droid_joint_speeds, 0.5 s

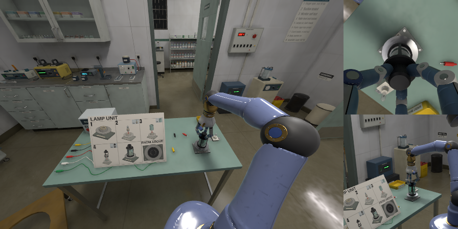R joints 50 30 59 92 -27 73 -10, 518 -63 955, 0 0 -100, 92 40 0, 25, tips 0 -22 146, 17 9 146, -17 12 145. Torso joints 427. Camera 28 149 1467, 81 -2 -59, -3 -100 0

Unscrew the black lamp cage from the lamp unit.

[0.22, 0.27, 0.48, 0.02, -0.35, 0.16, -1.76, 0.93, 0.000, 0.000, 0.000, 0.000, 0.000, 0.000, -0.001, -0.003, 0.000, -0.001]
